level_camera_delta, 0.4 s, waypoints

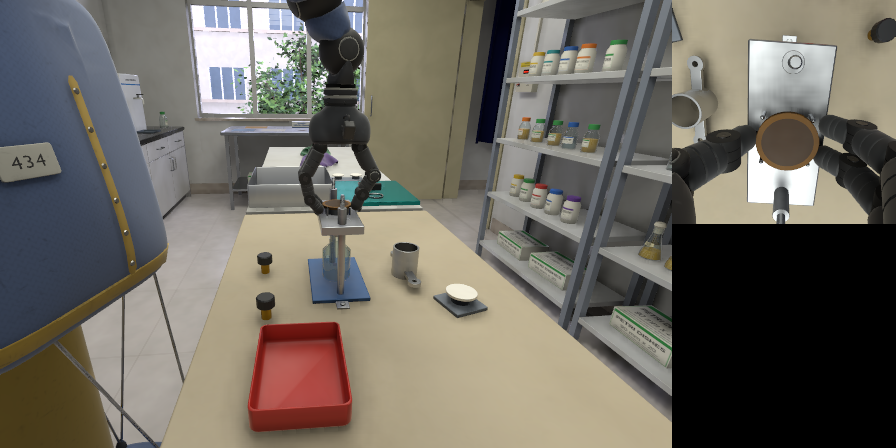R 8 196 666, 0 100 0, -99 0 -13, 52, tips 0 -36 176, 15 40 178, -15 38 178. Base. Camera 368, 1 34 94, 100 -2 0

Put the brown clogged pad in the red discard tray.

R501495500500500500480t500512498i500488498m500488498 B500500500
